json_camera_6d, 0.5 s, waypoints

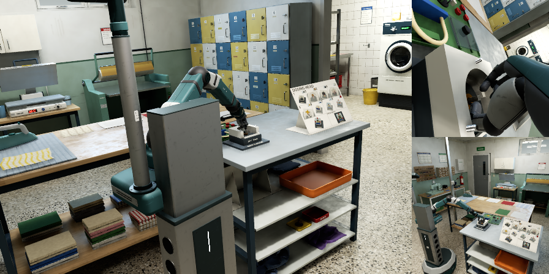R 226 -34 1927, 37 86 35, 23 -45 86, 14, tips 18 27 106, 17 67 109, 6 44 65. Base. Camera 624, -8 -95 -29
{"arm": {"position": [0.226, -0.034, 1.927], "rotation": [-0.901, 0.240, 0.362, 0.227, -0.450, 0.864], "gripper": 0.014, "thumb": [0.018, 0.027, 0.106], "index": [0.017, 0.067, 0.109], "middle": [0.006, 0.044, 0.065]}, "base": [0.000, 0.000, 0.000]}

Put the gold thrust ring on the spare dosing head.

{"arm": {"position": [0.221, -0.056, 1.922], "rotation": [-0.902, 0.236, 0.361, 0.228, -0.449, 0.864], "gripper": 0.015, "thumb": [0.018, 0.026, 0.106], "index": [0.018, 0.068, 0.109], "middle": [0.006, 0.044, 0.068]}, "base": [0.000, 0.000, 0.000]}
